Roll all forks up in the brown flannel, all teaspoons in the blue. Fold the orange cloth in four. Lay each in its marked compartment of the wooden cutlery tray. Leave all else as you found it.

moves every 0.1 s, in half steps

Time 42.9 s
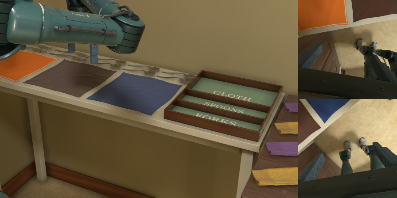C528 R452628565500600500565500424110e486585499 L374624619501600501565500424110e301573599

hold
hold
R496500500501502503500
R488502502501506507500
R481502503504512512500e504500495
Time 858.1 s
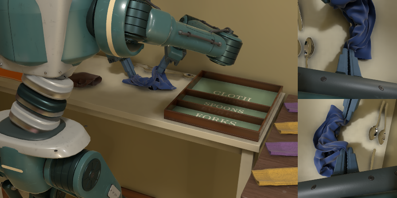C528 R510667629454586524500473596003e552612543 L488676634542588479431515429002e395614620

R486526524512494498500
R486524518510496497500
R491516511507498499500
R496508505504498500500
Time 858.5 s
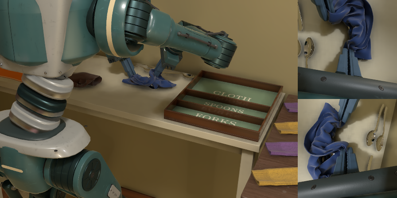C528 R508672633455585528497467594003e550615545 L488676634542588478431515429002e395614620

R499504502
hold
hold
hold
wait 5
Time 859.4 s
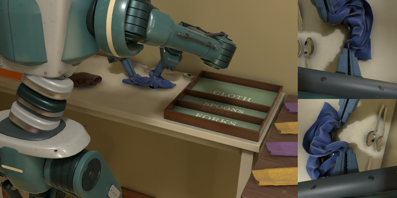C528 R508672633455584529496466594003e549615545 L488676634542588478431515429002e395614620

hold
hold
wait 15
R500500500500500500510
R502500501500500500505
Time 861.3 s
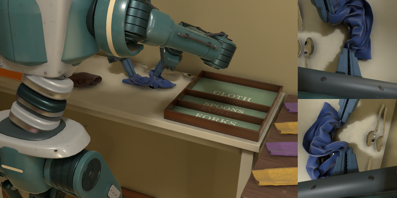C528 R508672633455584529496466594006e549615545 L488676634542588478431515429002e395614620

R502500501500500500506
R502498501
R501496498500500500507
R503494497
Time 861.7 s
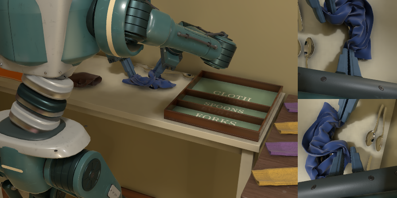C528 R508672633455584529496466594016e550615545 L488676634542588478431515429002e395614620

R505492498498502499500
R509480495496504500500
R513470488493508501500
R519466486490512503500e516476492
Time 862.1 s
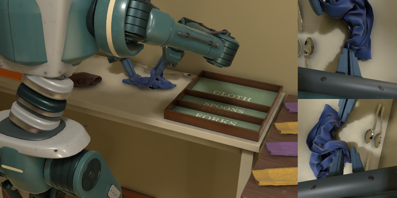C528 R509668632455585528498468595016e551613543 L488676634542588478431515429002e395614620

R519468484488512504503e516474492
R516480483487512501500
R513492479487512499503
R505500472487514499500
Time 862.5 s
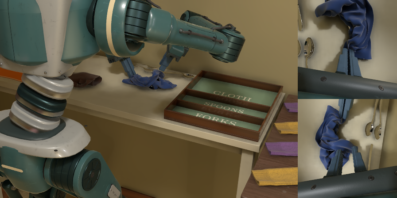C528 R513663628457587524509478597022e554609542 L488676634542588478431515429002e395614620

R503502467487514499500
R499502465488512497500
R498502467488512497504
R497502475492510499500
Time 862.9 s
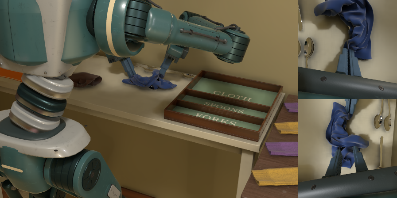C528 R514663620461590520519486597026e557607537 L488676634542588478431515429002e395614620

R497502481494506500500
hold
R499500497
hold
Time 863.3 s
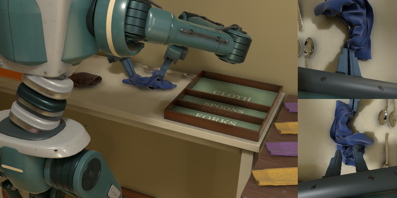C528 R513663618461590519521489597026e558607536 L488676634542588478431515429002e395614620

hold
hold
hold
hold
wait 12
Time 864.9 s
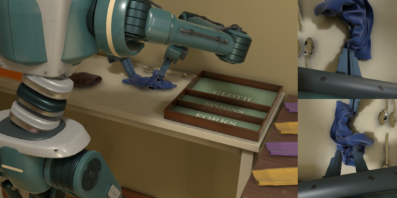C528 R513663618461590519521489597026e558607536 L488676634542588478431515429002e395614620

hold
hold
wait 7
R501504498498504499495
R501508498496506498500
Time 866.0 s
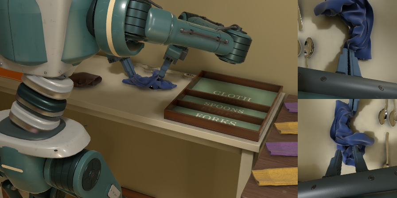C528 R513664618462591518523490597021e558607536 L488676634542588478431515429002e395614620

R500512496495506496491
R498514495495508496492
R498514495494508498496
R498514495494506498500
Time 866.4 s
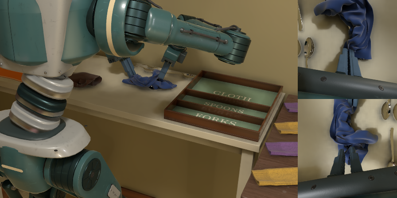C528 R513667616465592517528493596012e557608537 L488676634542588478431515429002e395614620

R496512498497504497500
R490508503497504497500
R487506505497502497500
R484506507
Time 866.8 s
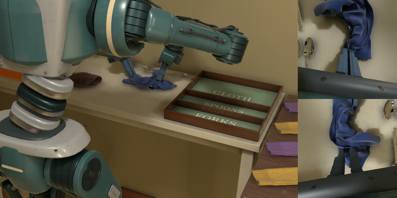C528 R511668617467593516530495595012e556609538 L488676634542588478431515429002e395614620

R484506507499502497500
R490506504499502497500
R494502504
hold
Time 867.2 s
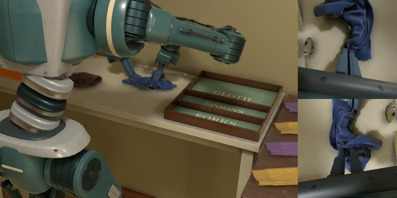C528 R509669618469594515531495595012e555609540 L488676634542588478431515429002e395614620

hold
hold
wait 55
R500502500
R498504499
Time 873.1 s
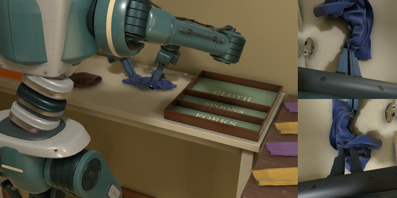C528 R508669618469594515531495595012e555609541 L488676634542588478431515429002e395614620

R497508501
R496510500
R497510501
R500508500500500500503
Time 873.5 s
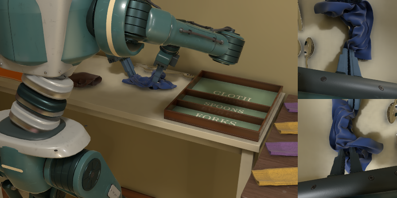C528 R508671618469594515531495595013e554610541 L488676634542588478431515429002e395614620

R502508501
R502508501500500500504
R502506501
R504506502500500500503
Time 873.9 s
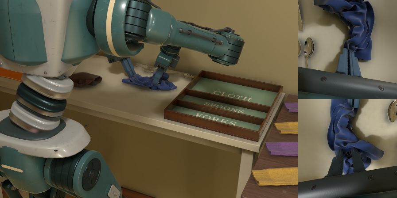C528 R508673618469594515531495595022e554611541 L488676634542588478431515429002e395614620

hold
R502504501
hold
hold
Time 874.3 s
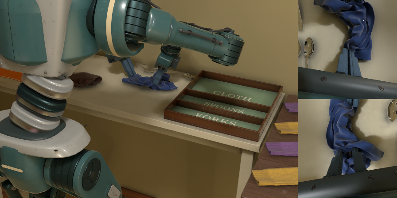C528 R509673618469594515531495595022e554611541 L488676634542588478431515429002e395614620

hold
hold
hold
hold
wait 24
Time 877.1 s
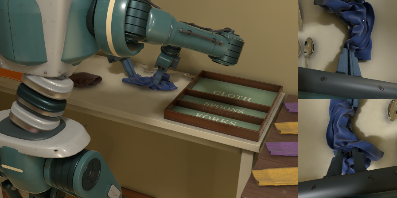C528 R509673618469594515531495595022e554611541 L488676634542588478431515429002e395614620

hold
hold
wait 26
R503500497
R508500497
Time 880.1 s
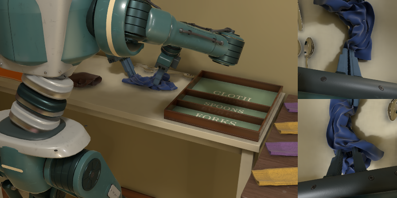C528 R509673618469594515531495595022e554611540 L488676634542588478431515429002e395614620

R513500495
R516498493
R511498494
R508498497
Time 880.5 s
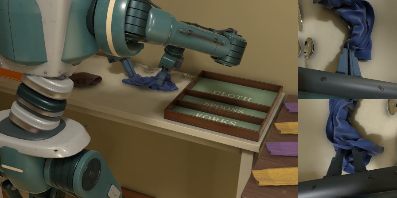C528 R512673617469594515531495595022e555610539 L488676634542588478431515429002e395614620

hold
hold
hold
hold
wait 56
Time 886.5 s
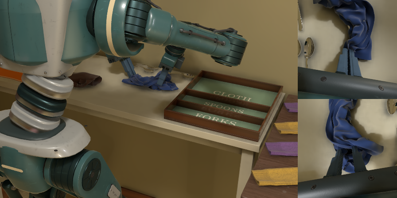C528 R512673617469594515531495595022e555610538 L488676634542588478431515429002e395614620

R504500500
R512500498
R516498498
R516498498
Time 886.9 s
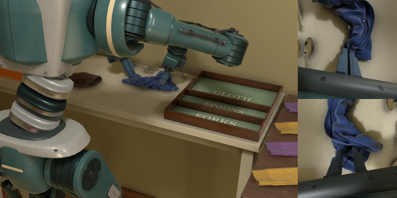C528 R515672616469594515531495595022e556610537 L488676634542588478431515429002e395614620

R511500500499500497500
R506502500497500497500
R504506502495500491500
R501508503493500486500
